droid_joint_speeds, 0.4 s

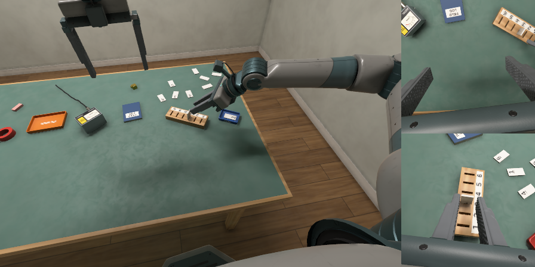R joints 82 55 -96 116 71 -37 13, 635 -150 87, 41 57 -71, 81 -59 0, 28. L joints 108 20 -91 84 -74 97 -115, 637 62 289, 0 0 -100, 0 -100 0, 128. Torso joints 659. Camera 129 -23 578, 60 -17 -78, -28 -96 0

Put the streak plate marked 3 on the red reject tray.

[-0.01, 0.00, 0.00, 0.00, -0.02, 0.02, 0.01, 0.78, 0.00, 0.00, 0.00, 0.00, 0.00, 0.00, 0.00, 0.00, 0.000]
